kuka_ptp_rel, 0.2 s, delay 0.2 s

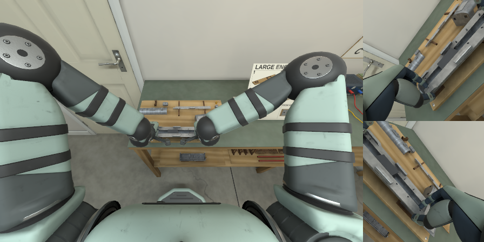R joints 122 12 56 133 65 28 27, 415 -73 921, 0 1 -100, 100 1 0, 7, tips 13 25 105, 13 52 106, 5 37 54, -8 36 48. L joints 135 7 35 138 43 31 24, 414 121 922, 2 0 -100, -100 0 -2, 7, tips 13 -25 105, 13 -53 106, 5 -38 54, -9 -36 48. Torso joints 732. Base. Head 0 55. Camera 127 0 1454, 57 0 -82, 0 -100 0

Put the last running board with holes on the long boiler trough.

R: PTP_REL {A1 -0.06, A2 -0.01, A3 -0.05, A4 -0.03, A5 -0.03, A6 0.07, A7 -0.02}
R: GRIP(0.0)
L: PTP_REL {A1 -0.06, A2 -0.17, A3 0.03, A4 0.04, A5 0.05, A6 0.08, A7 0.22}
L: GRIP(0.0)
